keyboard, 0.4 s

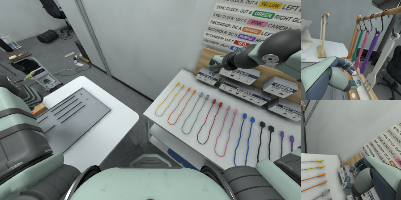R 299 332 406, 2 99 17, 8 -17 98, 7, tips 15 25 90, 15 53 92, 6 36 62, -8 34 56. L -762 451 240, -76 44 48, 53 0 85, 26, tips 12 -20 105, 20 -58 106, 5 -58 106, -8 -33 55. Base. Head 0 55. Camera 617, 0 82 57, 100 0 0

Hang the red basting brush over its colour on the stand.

L> d19 f27 s12 k9 e1 l13
